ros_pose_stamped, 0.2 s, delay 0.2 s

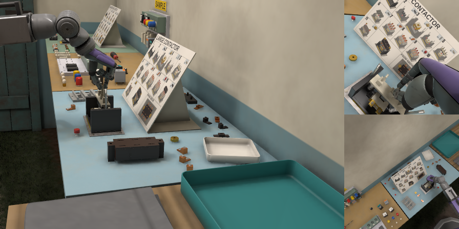R 676 195 138, -1 0 -100, 82 57 -1, 0, tips 18 40 121, 17 58 121, 7 32 70, -8 28 64, -17 31 56. Base. Camera 987 -987 479, -6 94 -34, 99 8 5
pose: {position: {x: 0.6761, y: 0.1954, z: 0.1384}, orientation: {x: -0.464, y: -0.886, z: 0.003, w: 0.005}}
gripper: {position: 0.0000}
thumb: {thumb_x: 0.0183, thumb_y: 0.0398, thumb_z: 0.1213}
index: {index_x: 0.0168, index_y: 0.0576, index_z: 0.1214}
middle: {middle_x: 0.0069, middle_y: 0.0322, middle_z: 0.0698}
ring: {ring_x: -0.0077, ring_y: 0.0282, ring_z: 0.0641}
little: {little_x: -0.0168, little_y: 0.0308, little_z: 0.0560}
base: {forward: 0.0000, left: 0.0000, turn_left: 0.000}

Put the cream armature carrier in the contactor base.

pose: {position: {x: 0.6769, y: 0.1949, z: 0.1392}, orientation: {x: -0.448, y: -0.894, z: 0.000, w: 0.004}}
thumb: {thumb_x: 0.0189, thumb_y: 0.0615, thumb_z: 0.1103}
index: {index_x: 0.0208, index_y: 0.0366, index_z: 0.1133}
middle: {middle_x: 0.0069, middle_y: 0.0320, middle_z: 0.0703}
ring: {ring_x: -0.0078, ring_y: 0.0283, ring_z: 0.0627}
little: {little_x: -0.0162, little_y: 0.0309, little_z: 0.0571}
